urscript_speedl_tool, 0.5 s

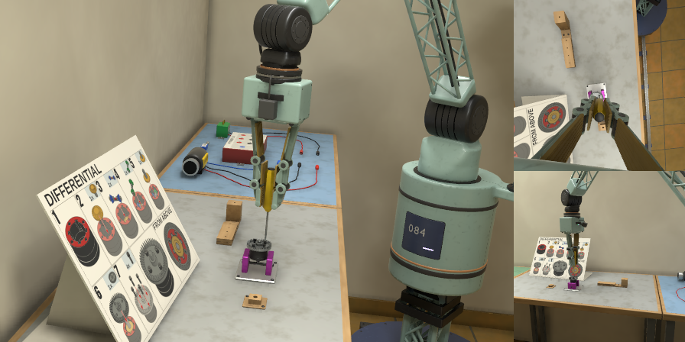R 55 415 1270, 0 100 0, 94 0 -35, 21. Base. Camera 584, 2 28 96, 100 -7 0

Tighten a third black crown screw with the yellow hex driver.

speedl(in_tool([-0.003, -0.001, -0.014, 0.01, 0.01, -1.23]), a=5)
rq_move(255)
set_base([0.000, 0.000, 0.000])
